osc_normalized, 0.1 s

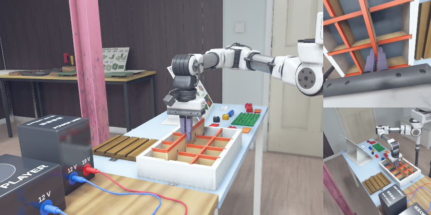R 560 223 80, 0 0 -100, 97 24 0, 5. Base. Camera 51 938 385, 63 -74 -23, -77 -64 -4

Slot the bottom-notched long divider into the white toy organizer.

[0.000, 0.000, -0.042, 0.000, 0.000, 0.000, 1.00, 0.000, 0.000, 0.000]
